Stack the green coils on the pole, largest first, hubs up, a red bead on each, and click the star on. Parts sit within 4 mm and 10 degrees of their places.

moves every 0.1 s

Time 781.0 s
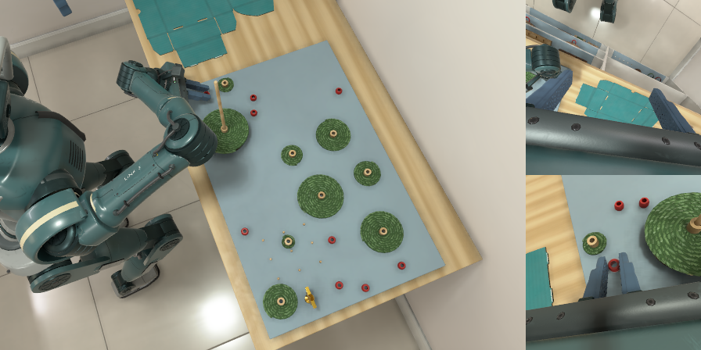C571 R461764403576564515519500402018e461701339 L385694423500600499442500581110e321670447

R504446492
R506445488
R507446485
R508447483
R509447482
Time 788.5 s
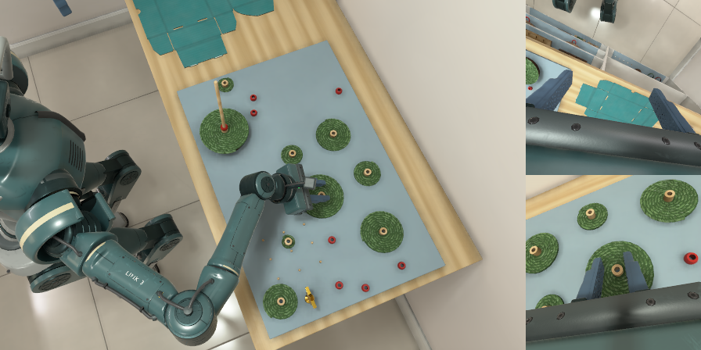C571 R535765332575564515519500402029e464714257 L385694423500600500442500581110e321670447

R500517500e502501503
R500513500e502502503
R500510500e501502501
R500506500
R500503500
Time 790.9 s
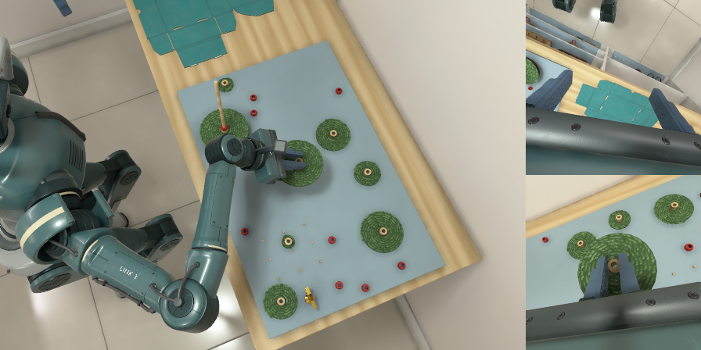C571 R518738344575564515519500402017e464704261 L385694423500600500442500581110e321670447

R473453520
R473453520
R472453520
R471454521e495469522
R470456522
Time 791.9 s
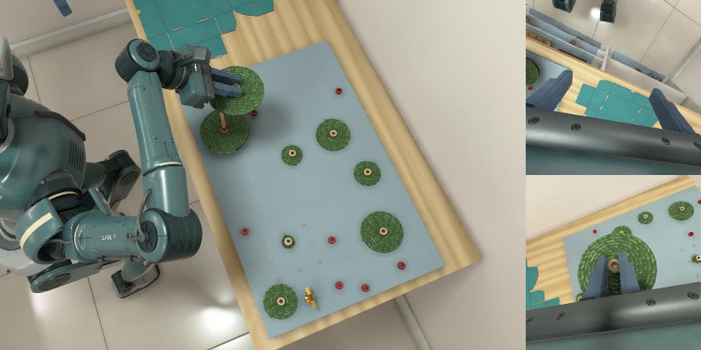C571 R482699370575564515519500402017e459676287 L385694423500600500442500581110e321670447

R463499527
R476506518
R488510510
R496511503
R499510501
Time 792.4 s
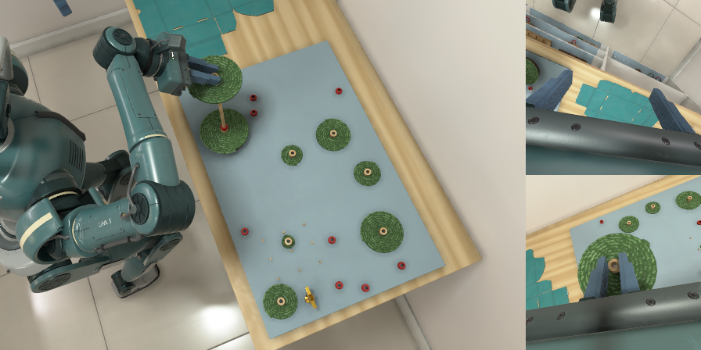C571 R473702376575564515519500402017e456671297 L385694423500600500442500581110e321670447

R500509500
R500507500
R500505500
hold
hold
hold
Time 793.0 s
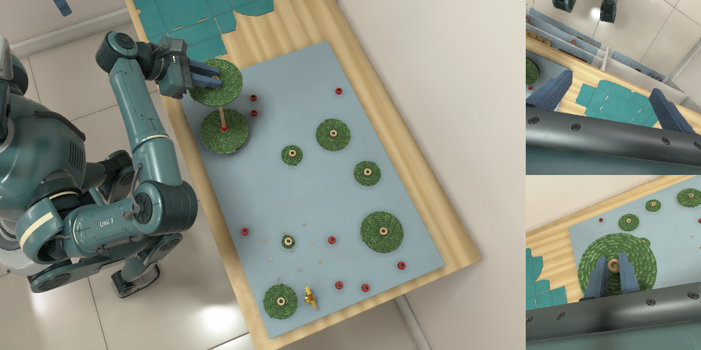C571 R473705376575564515519500402017e457672298 L385694423500600500442500581110e321670447

R500506500
R500515500
R500529500
R500540500
R500549500e509512508
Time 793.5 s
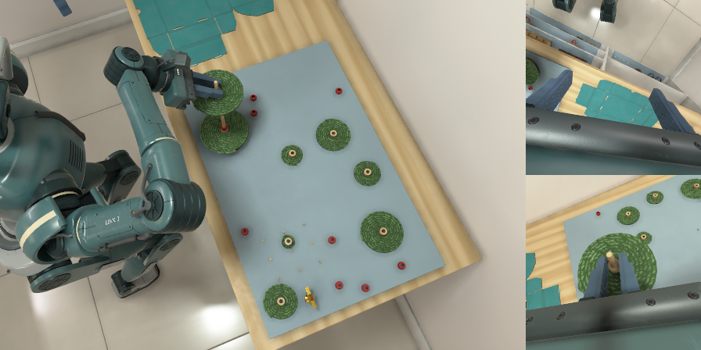C571 R473718376575564515519500402017e460676299 L385694423500600499442500581110e321670447

R500552500
R500552500
R500552500
R499551500
R499548500e508518517
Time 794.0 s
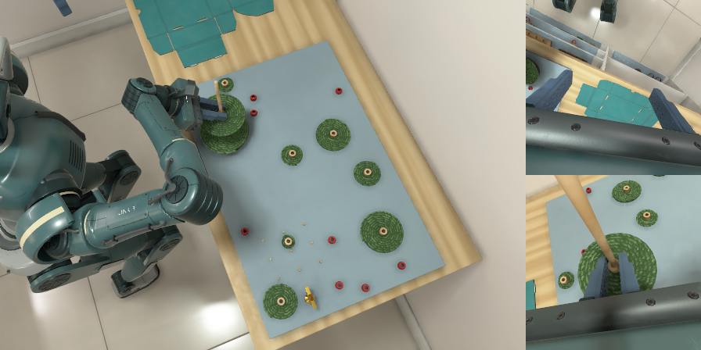C571 R474745376576564515519500402017e466685306 L385694423500600500442500581110e321670447

R500538500e505514514
R500528500
R500518500
R500511500
R500506500
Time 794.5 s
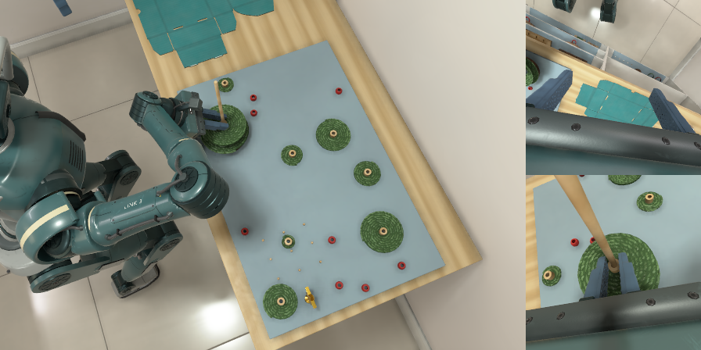C571 R474757376576564515519500402017e468691311 L385694423500600500442500581110e321670447

R500504500500500500518
hold
hold
hold
hold
hold
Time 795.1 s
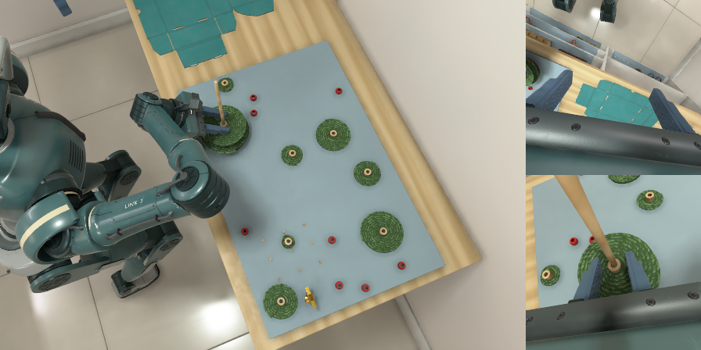C571 R474758377576564515519500402035e468691311 L385694423500600500442500581110e321670447

R493497498
R487494498500501500500
R483492501500503500500
R483492507500505500500
R489494516500510500500
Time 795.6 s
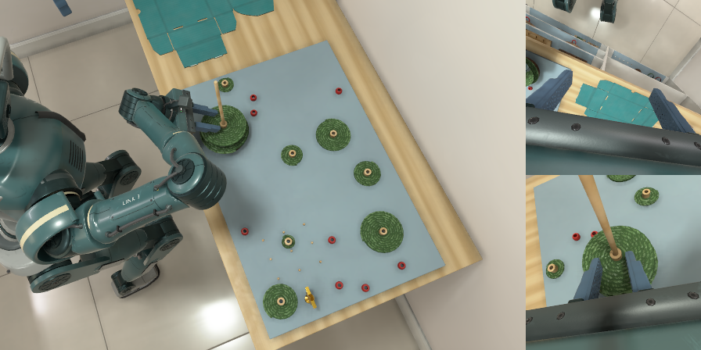C571 R467755377576564512515500401035e466690316 L385694422500600500442500581110e321670447

R495496525500514500500
R502499532500517500500e485504543
R508501535500518500500e483507543
R514504535500518500500e479505541
R518505534500518500500e478506538
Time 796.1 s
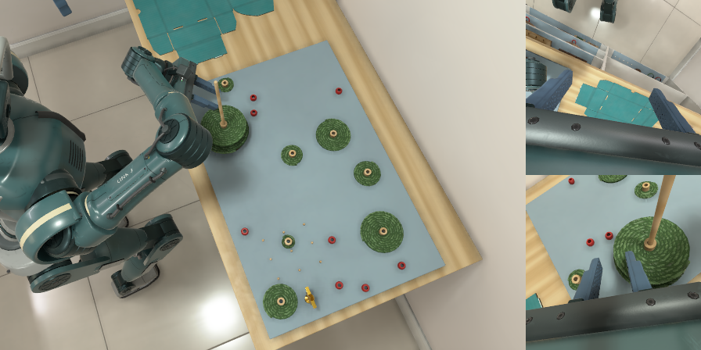C571 R469754393576564489485500401035e458692337 L385694423500600500442500581110e321670447

R522505530500516500500
R525507522500513500500
R528509508500511499500
R528509497501511499500
R524508490501514500500
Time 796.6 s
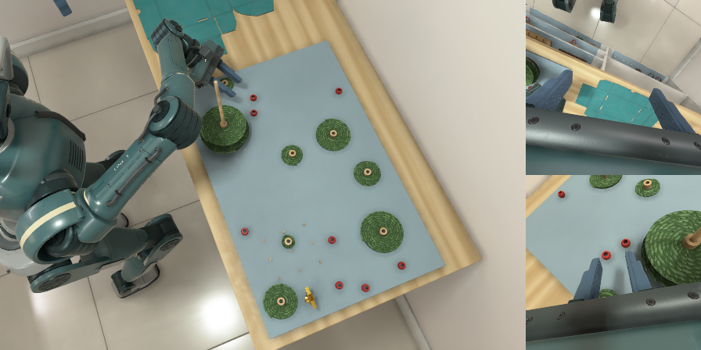C571 R482758401571564470461500408035e454699348 L385694423500600500442500581110e321670447

R519506487500517500500
R513506487500518500500
R510505488500518500500
R508504490500518499500
R506503491500518499500
